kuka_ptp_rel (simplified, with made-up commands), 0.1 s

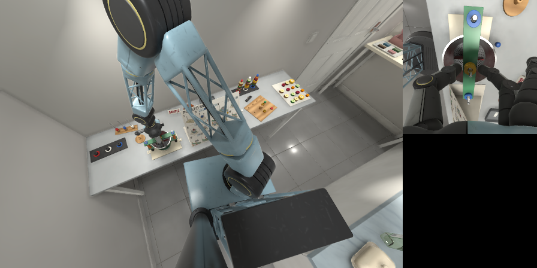R joints -38 37 9 123 -19 19 51, 446 380 169, 3 1 -100, 98 20 3, 34, tips 0 -30 175, 30 117 163, 0 28 178, -30 120 161. Torso joints 702. Base. Camera 2 190 983, 44 -10 -89, -22 -97 0

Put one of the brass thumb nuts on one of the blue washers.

PTP_REL {A1 0.02, A2 -0.08, A3 0.05, A4 -0.02, A5 0.04, A6 0.10, A7 -0.02}
GRIP(35.4)
SET_thumb({thumb_x 0.0, thumb_y -1.6, thumb_z 0.5})
SET_ring({ring_x 0.0, ring_y 1.3, ring_z -1.5})
